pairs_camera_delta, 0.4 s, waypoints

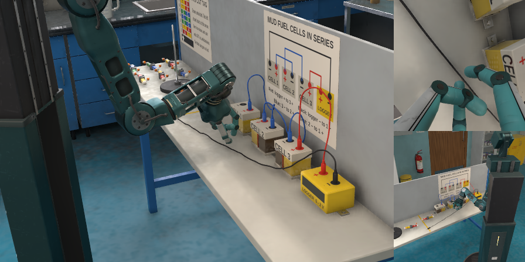R 96 14 1685, 38 71 60, 83 2 -55, 27, tips 0 29 106, 16 9 152, -15 9 152. Base. Camera 743, -7 -91 -40

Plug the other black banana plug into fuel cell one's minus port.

position x=-75 y=-52 z=+117 rotation rx=+7.7 ry=+1.0 rz=+23.0 grip=-1 thumb thumb_x=+0 thumb_y=+0 thumb_z=+0 index index_x=+0 index_y=+0 index_z=-1 middle middle_x=+0 middle_y=+0 middle_z=-1
